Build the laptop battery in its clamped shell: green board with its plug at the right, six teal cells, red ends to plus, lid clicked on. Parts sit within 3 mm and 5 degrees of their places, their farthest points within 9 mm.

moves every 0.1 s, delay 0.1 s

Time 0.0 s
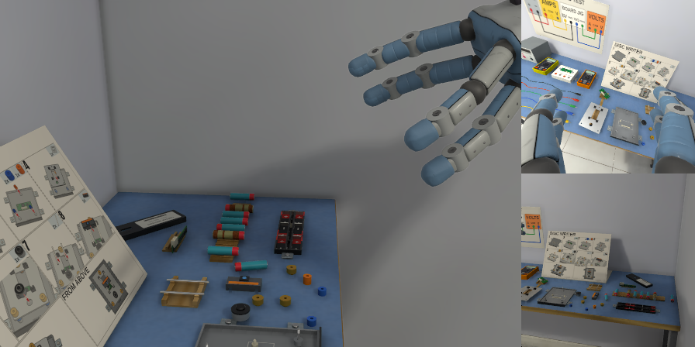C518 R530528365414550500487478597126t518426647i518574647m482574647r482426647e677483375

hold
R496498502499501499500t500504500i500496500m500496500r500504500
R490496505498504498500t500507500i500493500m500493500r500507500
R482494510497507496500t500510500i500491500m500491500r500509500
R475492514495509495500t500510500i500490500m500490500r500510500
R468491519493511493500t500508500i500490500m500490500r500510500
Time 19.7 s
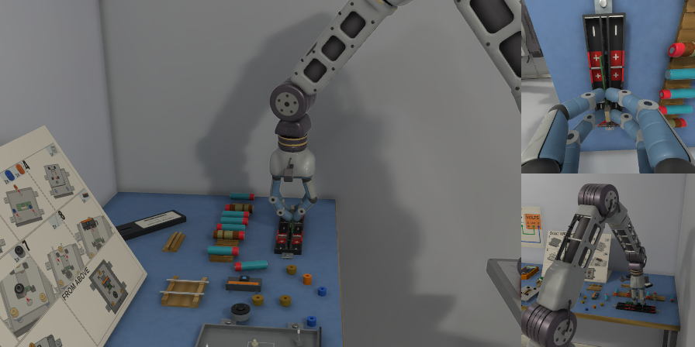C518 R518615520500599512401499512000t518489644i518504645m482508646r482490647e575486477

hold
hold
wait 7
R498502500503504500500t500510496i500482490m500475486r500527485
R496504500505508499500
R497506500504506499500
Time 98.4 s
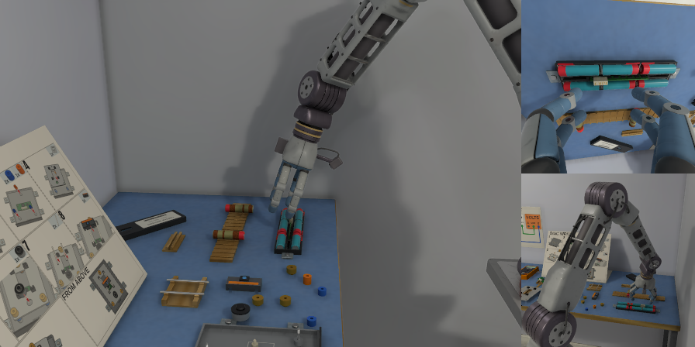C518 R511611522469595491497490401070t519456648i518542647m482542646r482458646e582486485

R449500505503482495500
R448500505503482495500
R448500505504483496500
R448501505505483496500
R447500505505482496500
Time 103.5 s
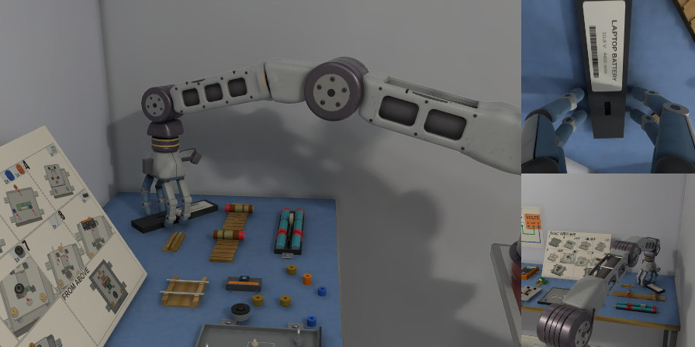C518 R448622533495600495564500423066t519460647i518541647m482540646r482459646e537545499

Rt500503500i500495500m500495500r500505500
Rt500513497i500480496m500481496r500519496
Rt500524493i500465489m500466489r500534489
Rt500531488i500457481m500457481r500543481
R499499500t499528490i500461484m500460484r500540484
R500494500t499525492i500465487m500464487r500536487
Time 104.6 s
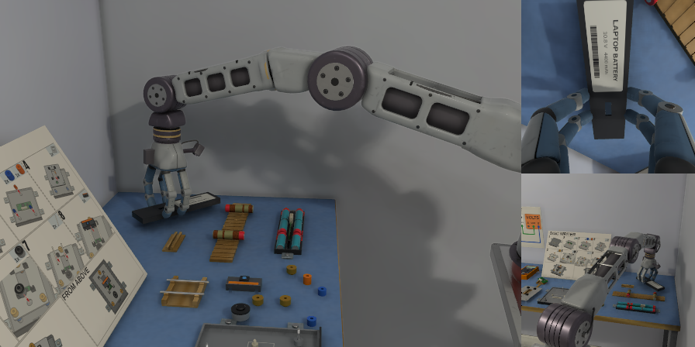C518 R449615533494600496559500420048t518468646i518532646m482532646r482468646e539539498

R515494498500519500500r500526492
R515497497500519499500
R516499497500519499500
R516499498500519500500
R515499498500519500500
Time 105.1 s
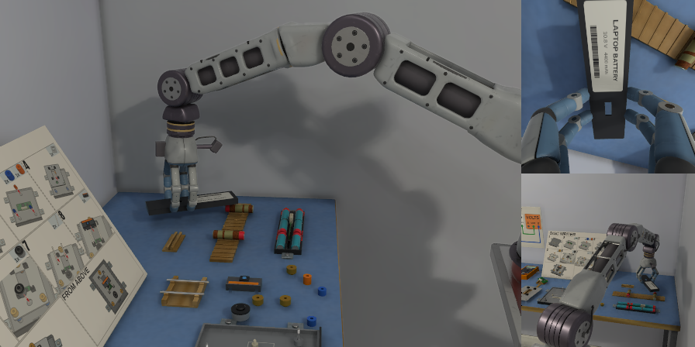C518 R456613532494600498532500405048t519468646i518532646m482532646r482468646e545524496

R515499497500519500500
R516499497500519500500
R516499498500518499500
R515500498500518499500
R515500498500519500500
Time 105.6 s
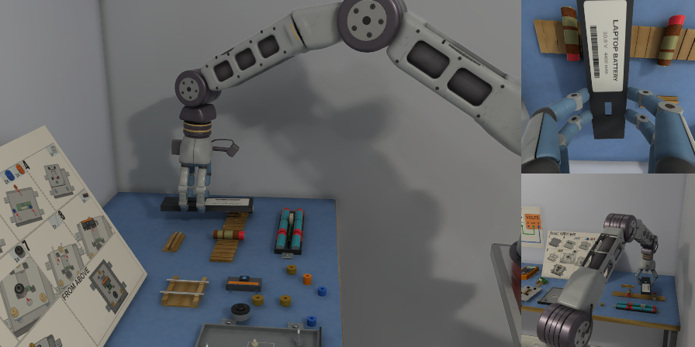C518 R466612530493600500493500400048t519468646i518532646m482532646r482468646e550514494

R516500497500519500500
R516500497500519499500
R515499498500519499500
R515500498500518500500
R516500498500518500500
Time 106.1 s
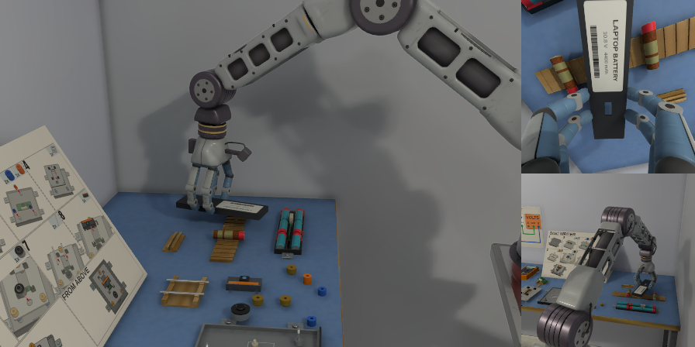C518 R474612529494600503458500409048t519468646i518532646m482532646r482468646e555507493

R515500497500519499500
R515499497500519499500
R515500498500519500500
R516499498500519500500
R516500498500519500500
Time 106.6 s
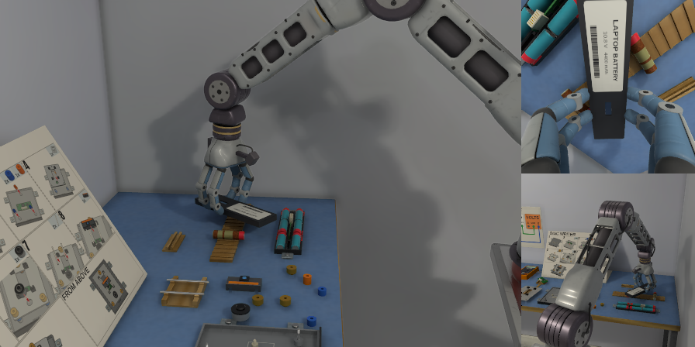C518 R483612528495600505429500430048t519468646i518532646m482532646r482468646e560501491

R515500498500519500500
R515500498500518499500
R515500498500518499500
R515499498500519500500
R515499497500519500500
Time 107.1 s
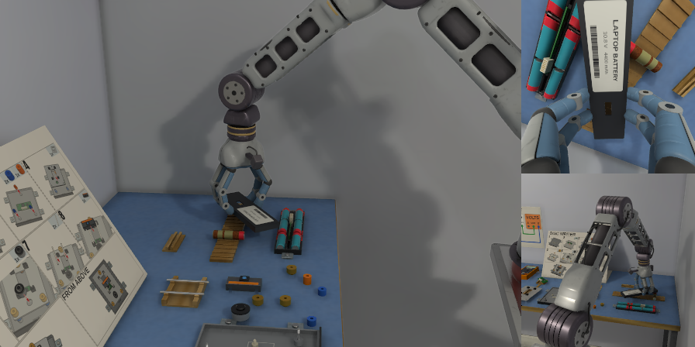C518 R491612526498600506409500459048t519468646i518532646m482532646r482468646e564496490

R516500497500519500500
R516500498500519500500
R515501498500518500500
R513501498500516499500
R511501499500514499500
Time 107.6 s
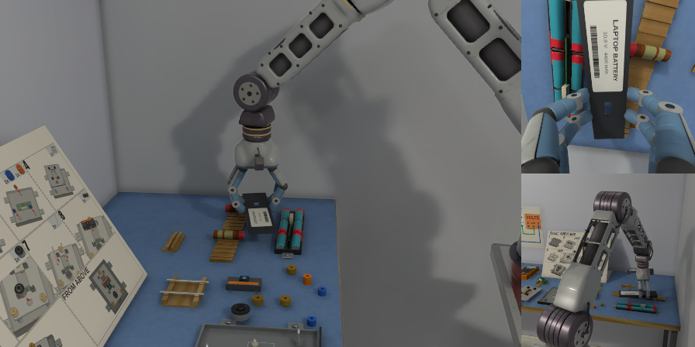C518 R500612525499600507400500494048t519468646i518532646m482532646r482468646e568492488

R508501499500510500500
R505502499500507500500
R503502499
hold
hold
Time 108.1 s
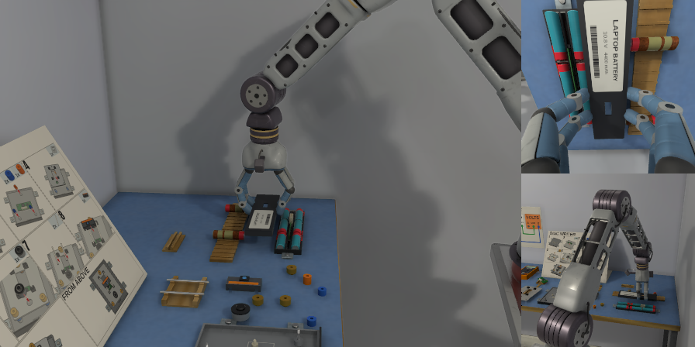C518 R504613524501600507401500511048t519468646i518532646m482532646r482468646e570491488

hold
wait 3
R504500500t500517496i499475493m499473492
R509500499
R516500498
R522501498
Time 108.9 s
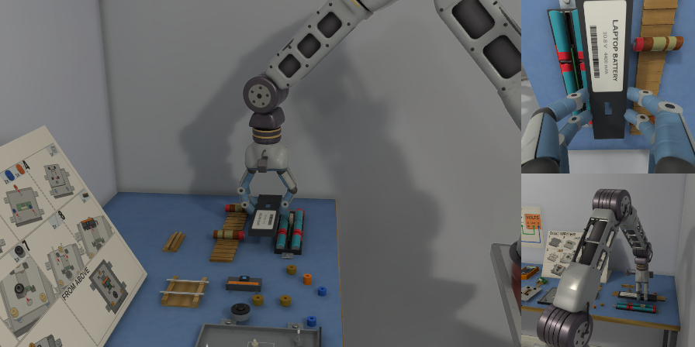C518 R505613524501600507401500511048t519468646i518532646m482532646r482468646e571490488

R526502498
R525504498499500501500
R517508499
R507509499500500500500
R502507499
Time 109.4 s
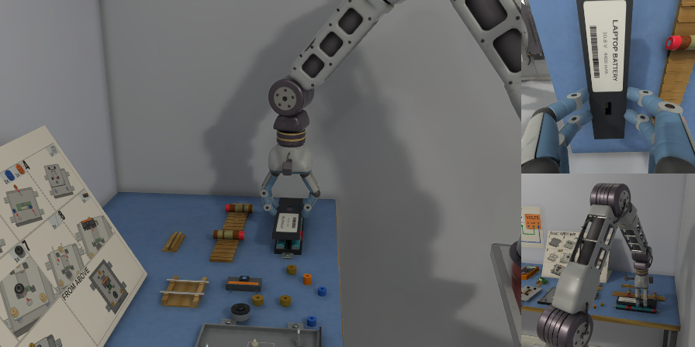C518 R517615523500600506401499511048t519468646i518532646m482532646r482468646e577486488

R500503500
hold
Ri499476493m499474492r499525493
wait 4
R500501499
R500502499
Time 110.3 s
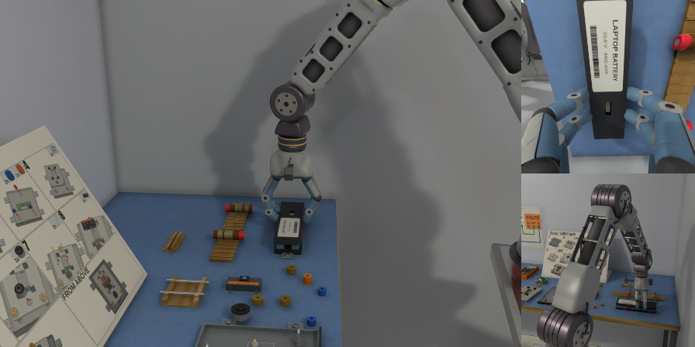C518 R518617523500600507401500511048t519468646i518532646m482532646r482468646e576487488

R500503500
R500504500
R500504500
hold
hold
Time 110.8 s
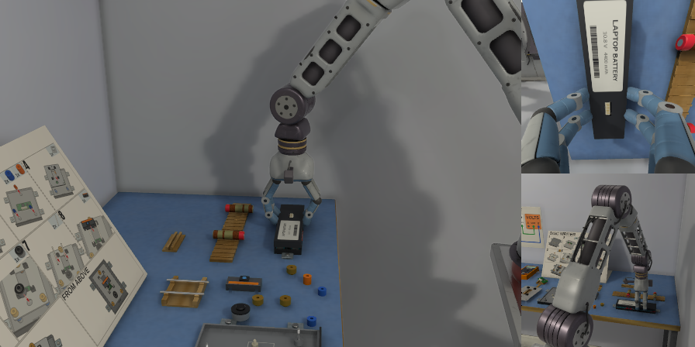C518 R518619523500600507401499511048t519468646i518532646m482532646r482468646e575487488

R500500500
hold
Rt500513497i499481495m499480495r499520495
R500501500t500504499i500494499m500493499r500507499
Rt500499500i500501500m500501500r500499500
R500501500
hold
Rt500499500i500501500m500501500r500499500
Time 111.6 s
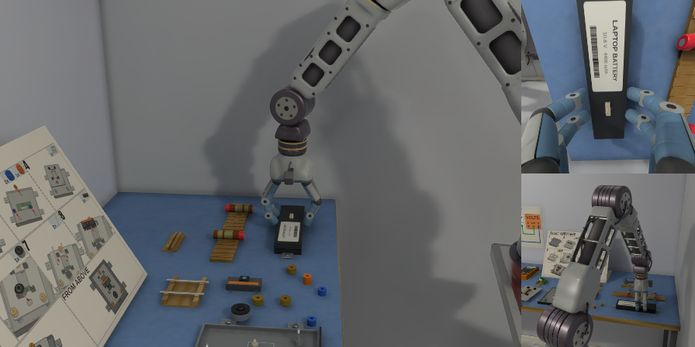C518 R518619523500600507401499511052t519466646i518534646m482534646r482466646e575487488

Rt500497500i500503500m500503500r500498500
Rt500493500i500507500m500507500r500493500
Rt500493500i500507500m500507500r500493500
R500499500
R500496500
R500489500
R501484500501500500500
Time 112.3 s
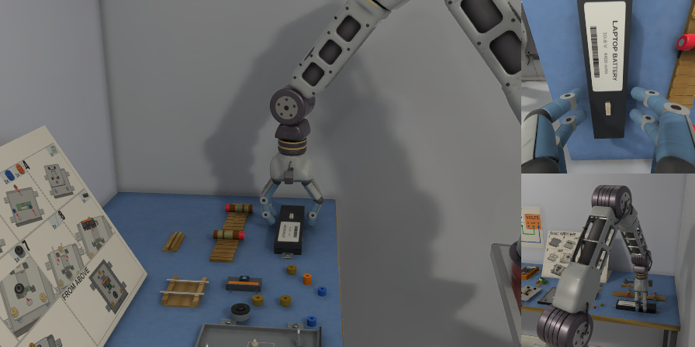C518 R518618523500600507401500511067t519458646i518541646m482541646r482459646e575487488

R507487497506500499500
R513493493511500498500
R515497491514500498500
R515500491514500498500
R515501491514501498500
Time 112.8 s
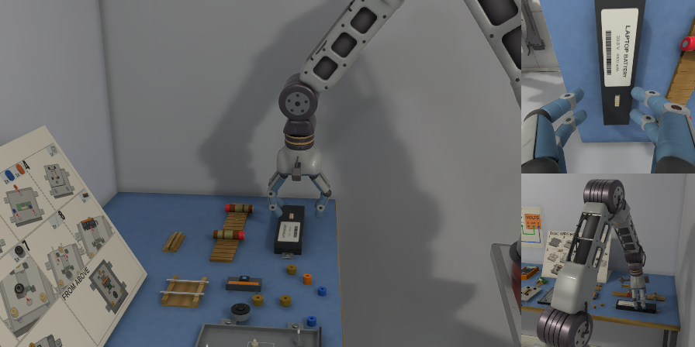C518 R522613521502598518401500511067t519458646i518541646m482541646r482458646e580482482

R514501492513501499500
R508503495508500500500
R503505499503500500500
R501509501
R500511501
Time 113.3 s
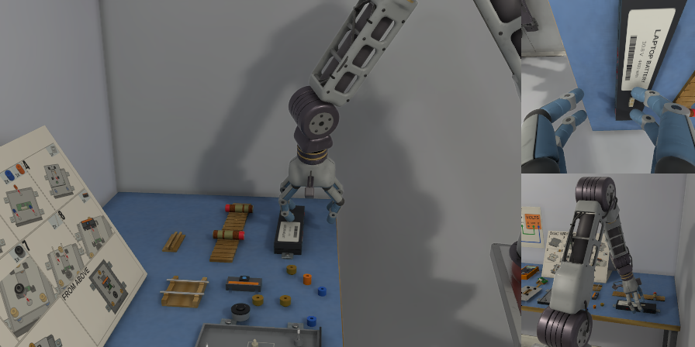C518 R528614518504593537401499511067t519458646i518541646m482541646r482458646e580481476

R501514502i500501501
R501517502
R502516502i500503504
Ri500504505
R503514501i500506506
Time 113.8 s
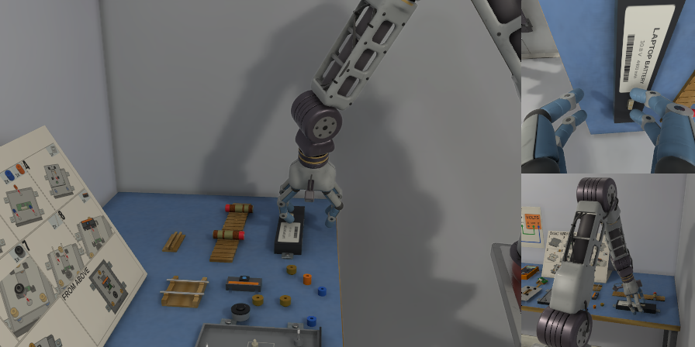C518 R527616518500593537401496511065t519458646i518538642m482541646r482458646e580482477

Ri500507506
R503512501t500499500i500509506m500502500r500499500
R502504500t500496500i500514506m500505500r500495500
R502495498t500492500i500519505m500508500r500492500
R501487499501500496500t500490500i500525502m500510500r500489500
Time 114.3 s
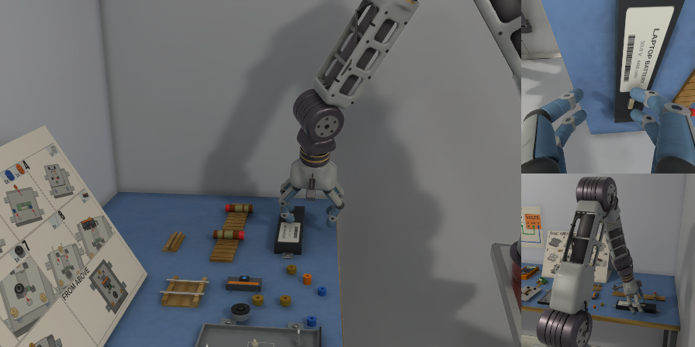C518 R528615518500593536401495511067t519457646i518539646m482543646r482457646e581481477

R501479500501500499500t500489500i500518498m500511500r500489500
R503469498501500502500t500492500i500504497m500509500r500491500
R506462496501500504500i500497498
R510458493501500505500
R516458490500500506500i500498500
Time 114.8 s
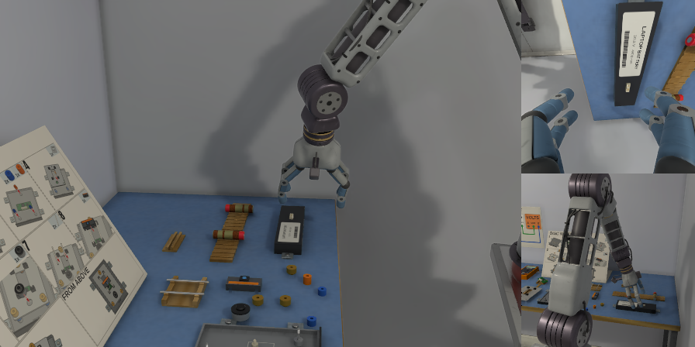C518 R529604517499593538401495511102t519443646i518561647m482556646r482444647e592475473

R523462486500500508500
R529469482501500508500
R530479480501500507500
R529488481500500505500
R524495485500501504500
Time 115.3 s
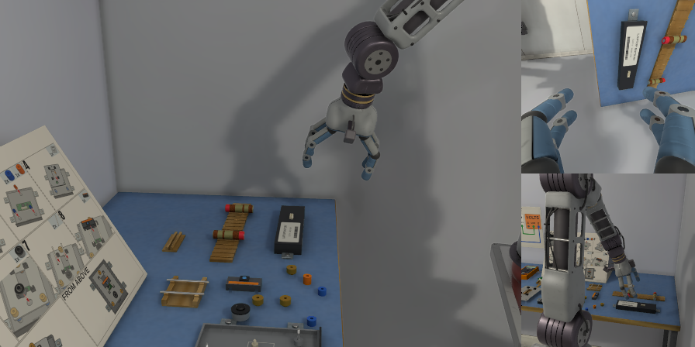C518 R541583509486591539403480511100t519443646i518558647m482557646r482442646e621467463

R517498489500501503500
R509500494
hold
hold
hold
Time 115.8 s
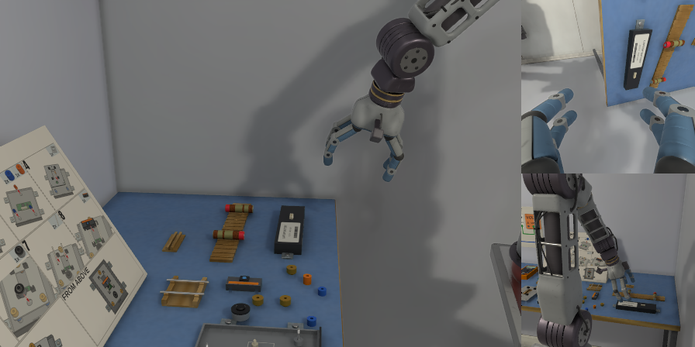C518 R549582503482590539404476511100t519443646i518558647m482557646r482442646e632466460

R500500500
hold
hold
hold
hold
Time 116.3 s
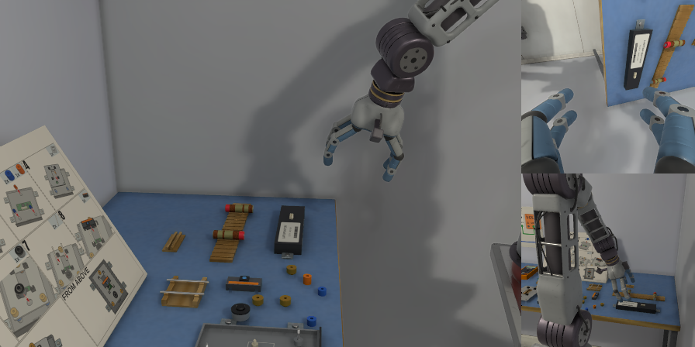C518 R549582503482590539404476511100t519443646i518558647m482557646r482442646e632466460

hold
hold
hold
hold
hold
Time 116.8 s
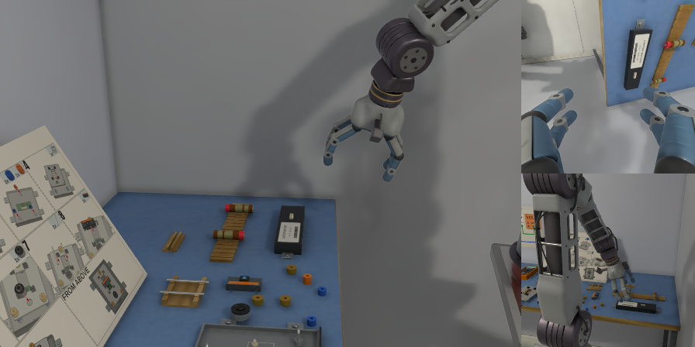C518 R549582503482590539404476511100t519443646i518558647m482557646r482442646e632466460

done
